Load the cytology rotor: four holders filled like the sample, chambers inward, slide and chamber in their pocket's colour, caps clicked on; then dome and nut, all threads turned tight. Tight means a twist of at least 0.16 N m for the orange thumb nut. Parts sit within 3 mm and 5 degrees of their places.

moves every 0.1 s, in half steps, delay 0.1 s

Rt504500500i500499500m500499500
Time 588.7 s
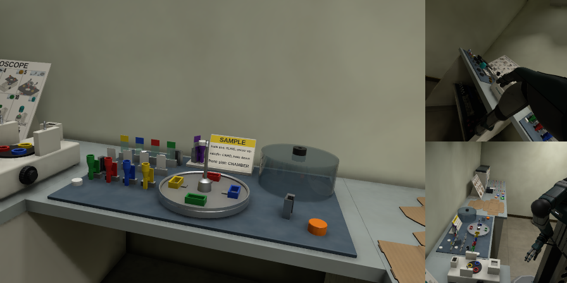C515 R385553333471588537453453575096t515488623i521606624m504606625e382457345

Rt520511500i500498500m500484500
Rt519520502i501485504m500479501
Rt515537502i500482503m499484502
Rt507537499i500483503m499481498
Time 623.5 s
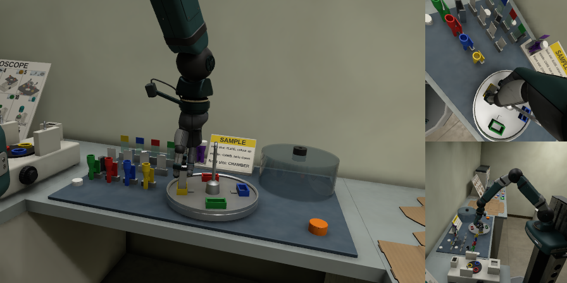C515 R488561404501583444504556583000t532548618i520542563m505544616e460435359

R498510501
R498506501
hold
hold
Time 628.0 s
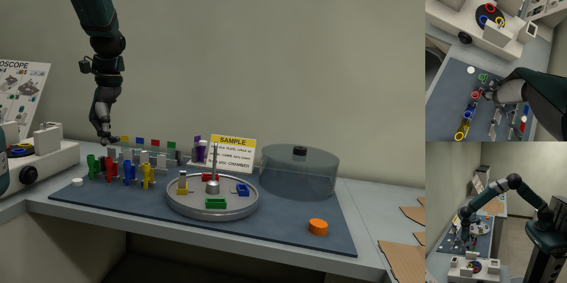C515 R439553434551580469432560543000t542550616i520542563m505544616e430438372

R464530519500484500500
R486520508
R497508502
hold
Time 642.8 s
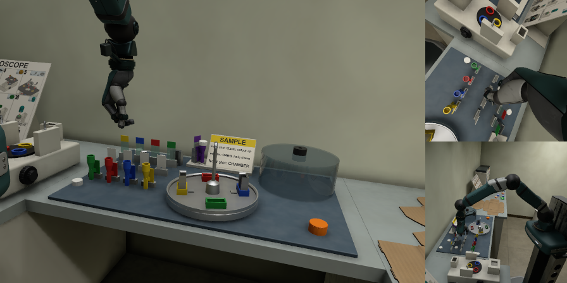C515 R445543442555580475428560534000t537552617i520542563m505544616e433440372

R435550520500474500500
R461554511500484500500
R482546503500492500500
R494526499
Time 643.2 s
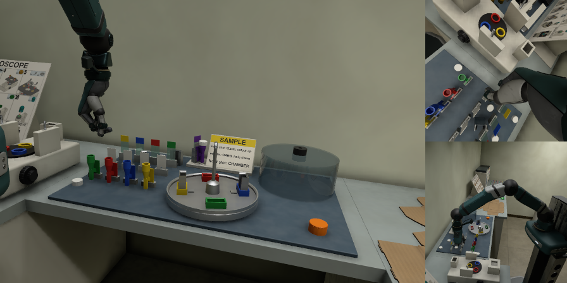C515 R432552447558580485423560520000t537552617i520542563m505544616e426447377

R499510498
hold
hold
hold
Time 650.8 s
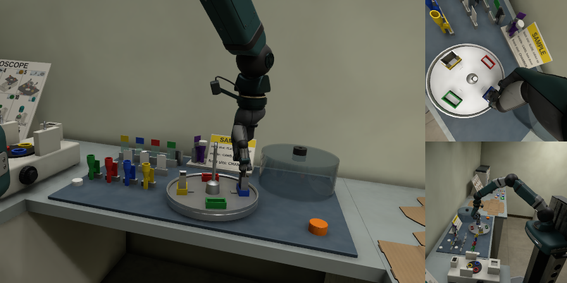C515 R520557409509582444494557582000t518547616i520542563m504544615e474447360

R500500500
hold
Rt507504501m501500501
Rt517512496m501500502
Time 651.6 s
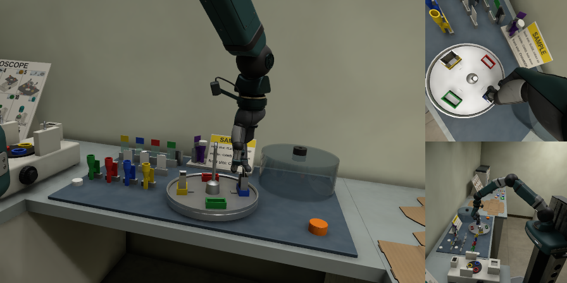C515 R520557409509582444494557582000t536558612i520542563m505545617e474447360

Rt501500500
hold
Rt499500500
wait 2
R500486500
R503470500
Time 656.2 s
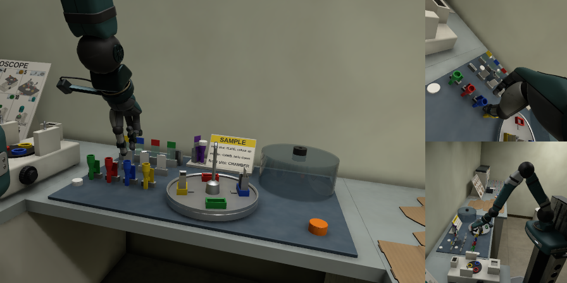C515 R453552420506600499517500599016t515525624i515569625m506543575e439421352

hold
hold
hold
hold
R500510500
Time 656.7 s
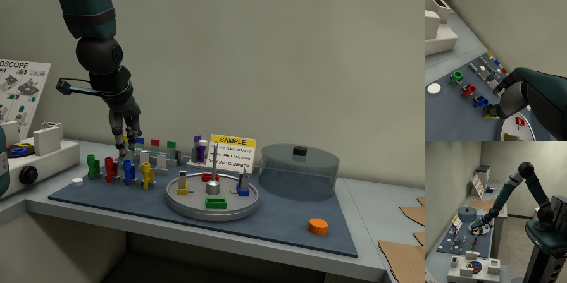C515 R453552420506600499517500599017t515524624i515569625m506543575e439421352

R500522500
R500528500
R500526500
R500522500500500500500
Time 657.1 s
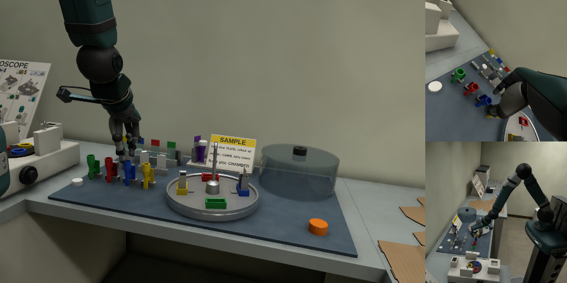C515 R453557419506600499517500599017t515524624i515569625m506543575e440423355

R500516500
R500510500
hold
hold
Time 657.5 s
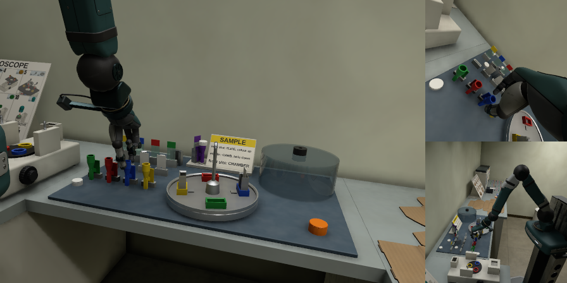C515 R453560419506600499517500599017t515524624i515569625m506543575e440426358

hold
Rt500506500i500495500
hold
Rt500506500i500495500
Rt500505500i500495500
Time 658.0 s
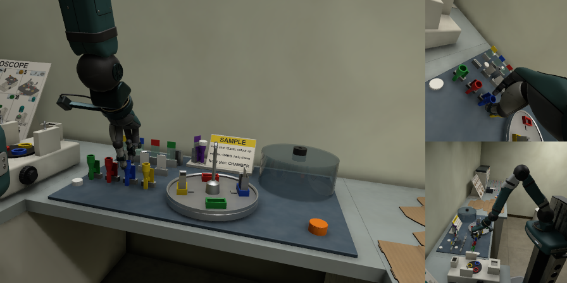C515 R453560419506600499517500599010t515529624i515566625m506543574e440426358

Rt500504500i500495500
Rt500504500i500495500
Rt500501500i500498500
Rt501505498i501495498m500500498
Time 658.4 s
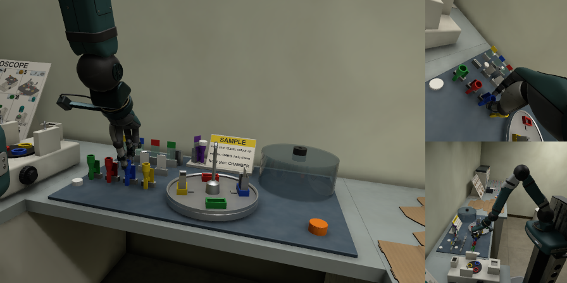C515 R453560419506600499517500599006t515532625i515562626m506543574e440426358

Rt501507498i501494498m500500497
Rt501509498i501492498m500500497
Rm500500497
Rm500500497
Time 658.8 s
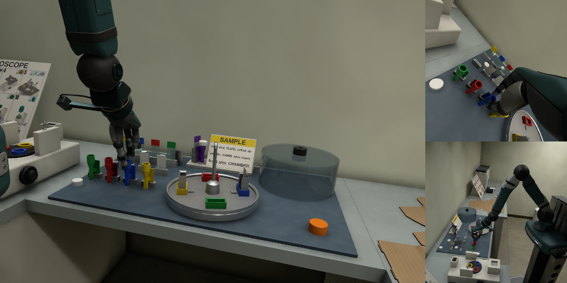C515 R453560419506600499517500599005t515533624i515561625m506543572e440426358

Rt500507498m500500497
hold
Rm500500497
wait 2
Rt501507498m500501497
hold
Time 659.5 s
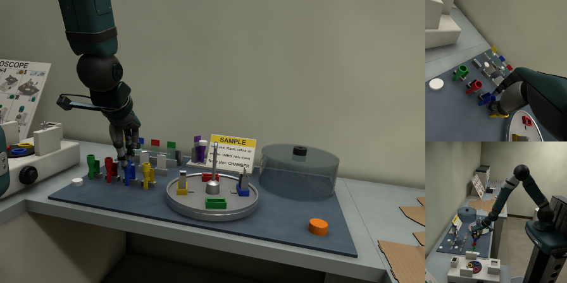C515 R453560419506600499517500599005t515533625i515561626m507544567e440426358

hold
R502482499
R502462499501504502500
R506434498504510505500
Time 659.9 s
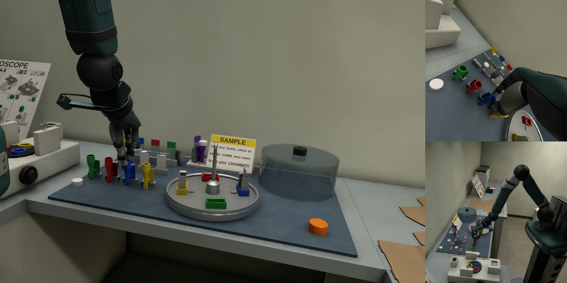C515 R453559419506600499517500599005t515533624i515561626m507545564e440425357

R509414496504518509500
R519402492507524513500
R529400486511530515500
R549408479511536515500
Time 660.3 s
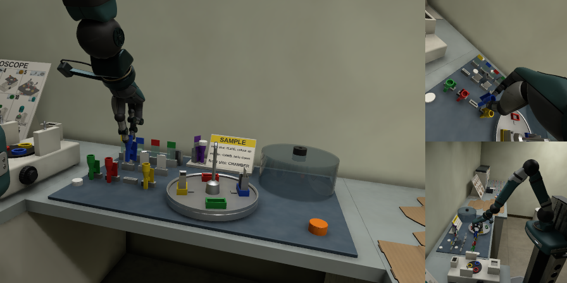C515 R455542419500600502528498596005t515533624i515561626m507545564e438415343

R568422471511540515500
R586446465511542512500
R598470459513544511500
R603490455513546511500
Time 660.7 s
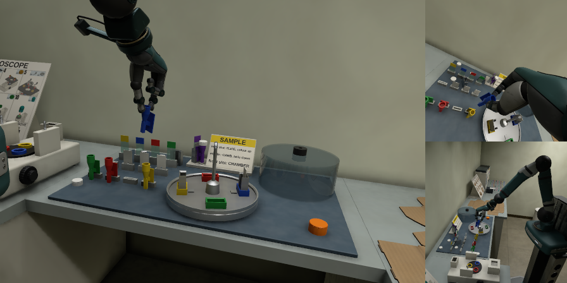C515 R468525414491599512554494584005t515533624i515561626m507545564e437409327

R607498453514546509500
R608502452516546508500
R608506452516546508500
R607512450516544508500
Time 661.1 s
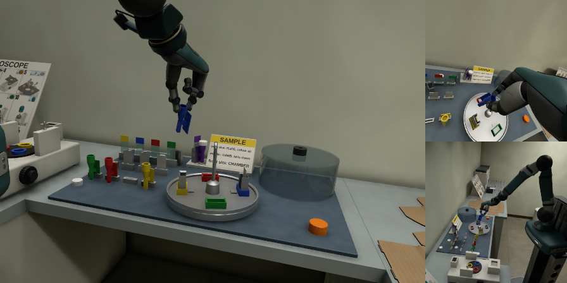C515 R488523405490596526580492560005t515533624i515561626m507545564e441409324

R605520451515542507500
R596542455515540507500
R582566460516536506500
R562586470516530506500
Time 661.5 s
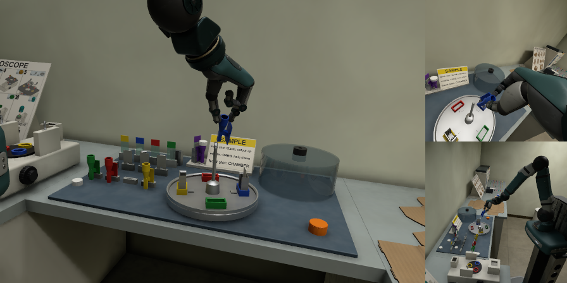C515 R509527396494591540594493532005t515533624i515561626m507545564e450411327

R541592478515524507500
R519582486511516505500
R509560491507508503500
R502532496
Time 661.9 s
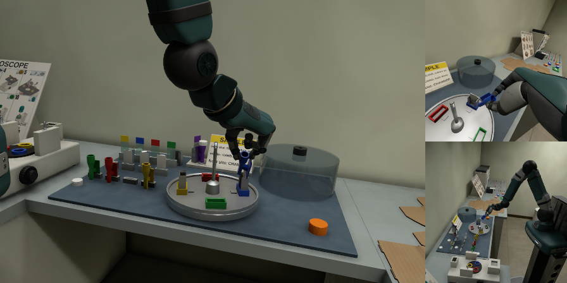C515 R518545393497586550599495514005t515533624i515561626m507545564e465421336

R500512497
hold
hold
hold
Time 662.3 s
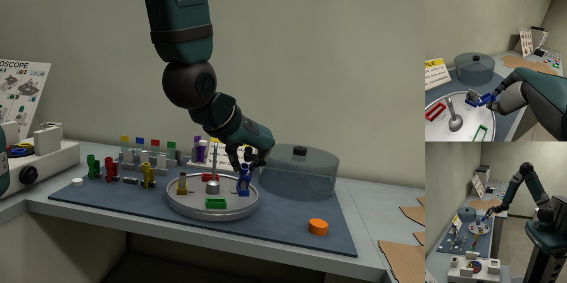C515 R518549392498586551599495513005t515533624i515561626m507545564e468424338

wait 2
R503502510490490497500t500505498i501494498m500500501
R505504521484482494500t500504499i501495499m500499502
R503500528488484497500i500496499m500499503
R498492528494490499500t500503499i500497499m500499503
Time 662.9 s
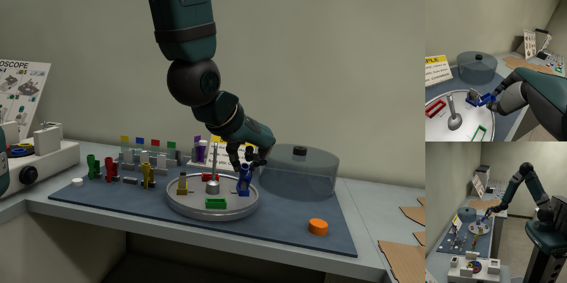C515 R519549394496589546598494519005t515532624i516561626m507545565e468425339

R494488526498494501500m500500503
R494488526501498502500t500503500i500497499m500500503
R493490525502498503500
R495494521t500502500m500500502
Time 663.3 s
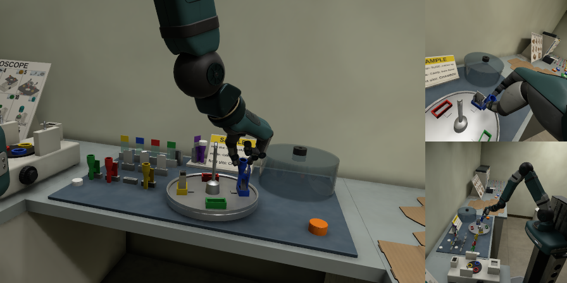C515 R518548399494590543597495524005t515532624i515561626m507544569e466424340

R497498512503500500500i500498499
Rm500500502
hold
Ri500498500
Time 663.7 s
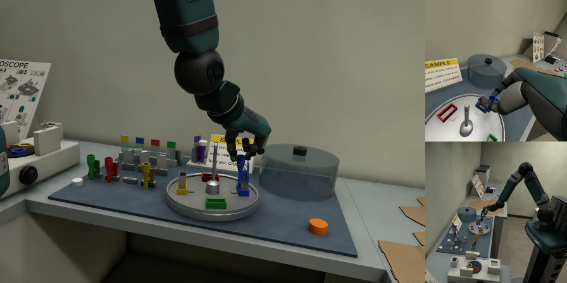C515 R518547402493589545597495525005t515532625i515561625m507544571e465424341

R499498498t500504499i500497500
R499494496t501505498i501496499m500500499
R496488495i501495499m500500498
R496486508
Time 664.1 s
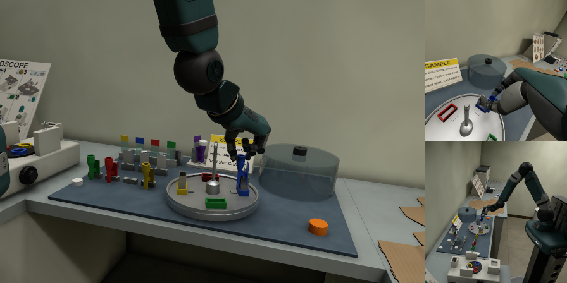C515 R517546402493589545597495524005t515533625i515561626m507544572e465424341

R494486526502498503500t500505499m500500498
R496490535502498503500
R496492532502498503500
R498496518
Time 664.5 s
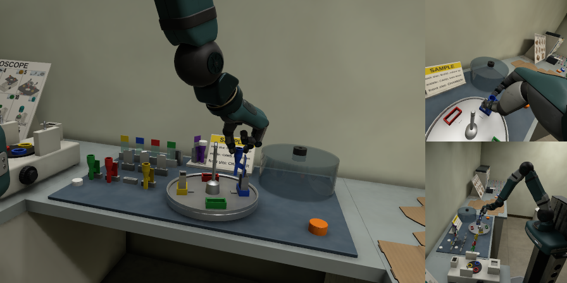C515 R516544405492589545597496525004t516533624i516561626m507544569e463423341

R499498508
hold
hold
hold
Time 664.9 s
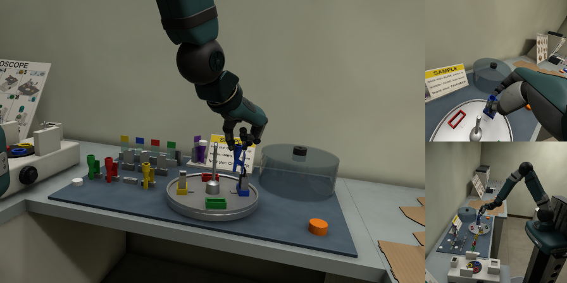C515 R516543409490588546597497526004t515533624i516561626m507544569e463423342

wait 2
R498502501494490492500
R498504504489482485500
R498508504492486489500
R498512501496494495500
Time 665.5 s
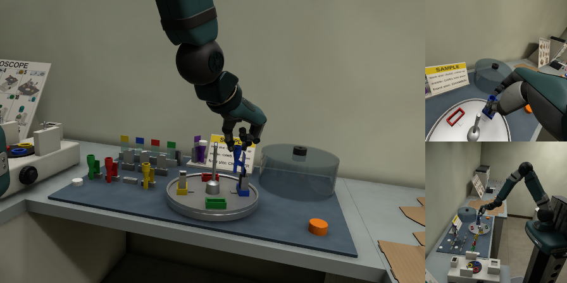C515 R516544409492590542594493532004t515533624i516561626m507544569e463424342

R498512501
R500512500
hold
hold
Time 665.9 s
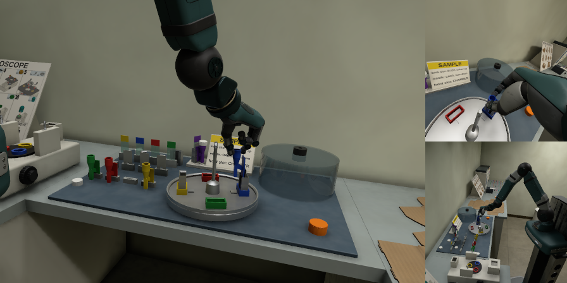C515 R516546409493591540593491535004t515533624i516561626m507544569e464425344

hold
R500508500
R502518499
R502524499
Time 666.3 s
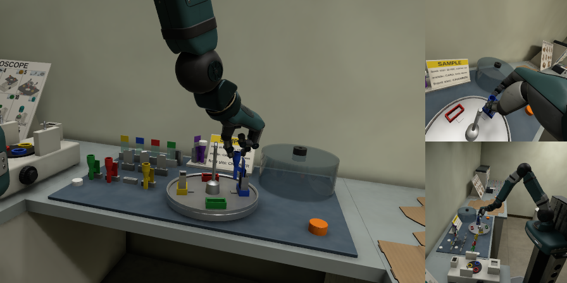C515 R516548409493591540593492535004t515533624i516561626m507544569e465426344

R502524499
R500520500
R500516500
R500510500
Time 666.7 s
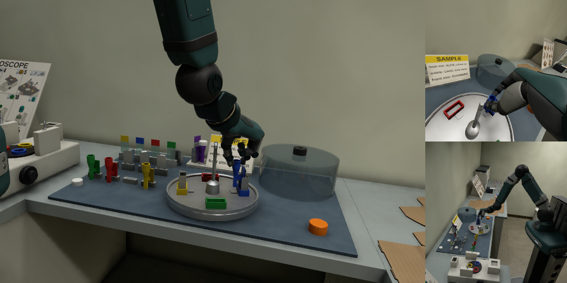C515 R516552409493591540593492535004t515533624i516561626m507544569e467429346

hold
hold
hold
Rt500502499i500497499
Rt501500500i500499500
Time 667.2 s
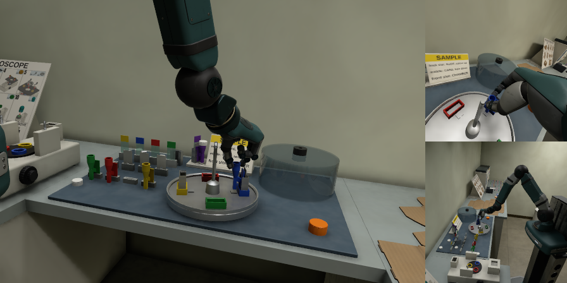C515 R516553409493591540593492535004t515533624i516561626m507544569e468429347

Rt500498500i500502500
Rt500496500i500505500
Rt500495500i500506500m500500501
Rt500496500m500500502
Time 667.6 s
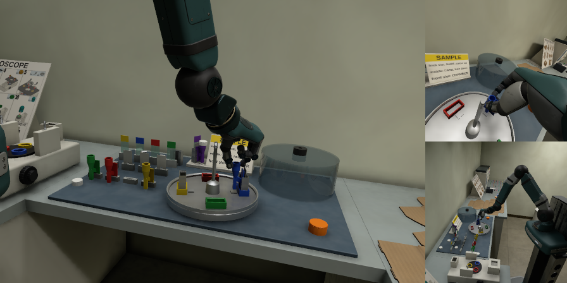C515 R516553409493591540593492535007t516531624i516563626m507544569e468429347

Rt500498500i500502500
Rm499500502
Rm499500502
hold
Rm500500502
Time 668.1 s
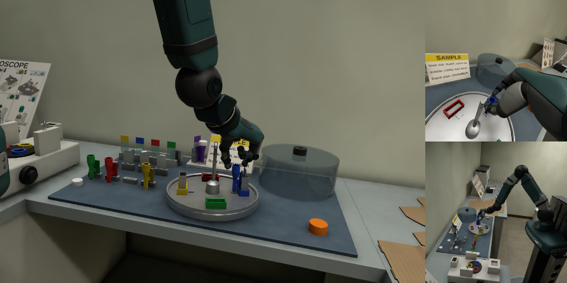C515 R516553409493591540593492535013t516527624i516567626m506544572e468429347

Rm500500502
hold
R500490500
R500472500
R500458500
R499452498
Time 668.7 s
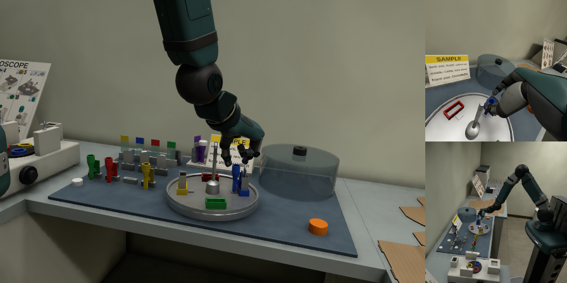C515 R516551409493591540593492535013t516527624i516567626m506543574e467428346

R500462500
R500480500
hold
hold
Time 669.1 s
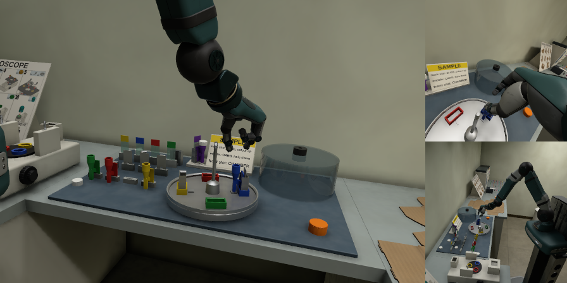C515 R516543409493591540593491535013t516527624i516567626m506543574e463423342

hold
Rt515516498i505489499m500497504
Rt515522495i504481494m500499507
Rt514522495i503481494m500499507
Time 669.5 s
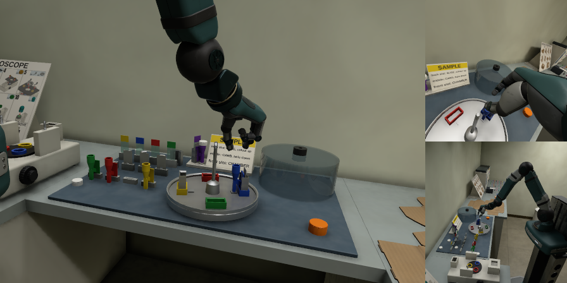C515 R516543409493591540593492535004t522533624i519562626m506542576e463423342

Rt511513495i501482491m500500507
Ri500485491m500499506
Rm500499506
Ri498492493m500499506
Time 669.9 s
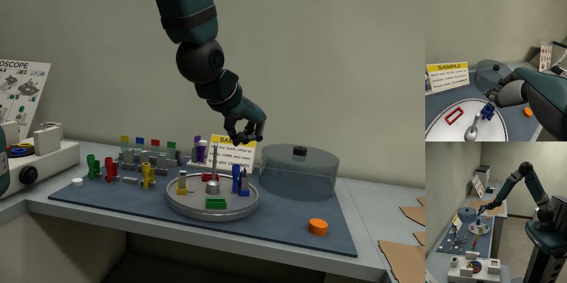C515 R516543409493591540593492535000t537550619i520540616m506541585e463423342

Ri499495494m499499506
Ri500496494m499499506
Ri500497494m500499506
Ri500497494m500499506
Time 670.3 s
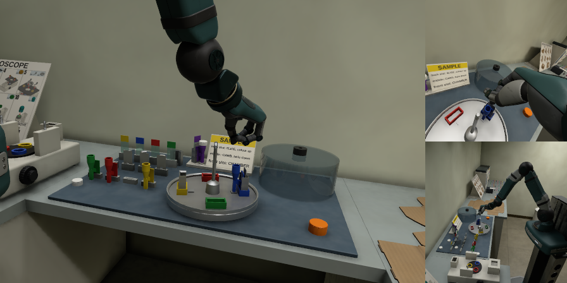C515 R516543409493591540593492535000t538551618i519534609m505540593e463423342

Ri499497494m500500506
R498498501i499497494m500500506
R490482507499500506500i500497494m500501506
R477468516498502511500i500497493m500501506
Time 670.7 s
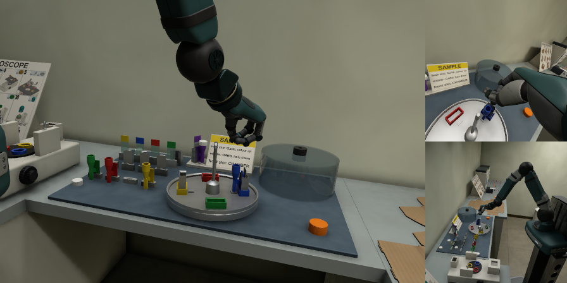C515 R516543409493591540593492535000t538551618i519533603m505539600e463423342

R453466531496504522500i500497493m500501506
R431474545493506532500i500497493m500502506
R418484554491510539500i500497493m500502506
R413494558486512542500i500497493m499502506
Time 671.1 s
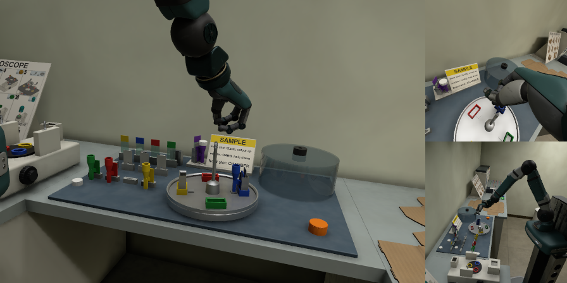C515 R504536416478590538594510531000t539551618i519532599m506541608e456419340

R413498560480516541500i499498493m499502506
R411500562476518539500i499498493m499502505
R410504560474518536500i499498493
R409508558471520531500i500498493m500501501
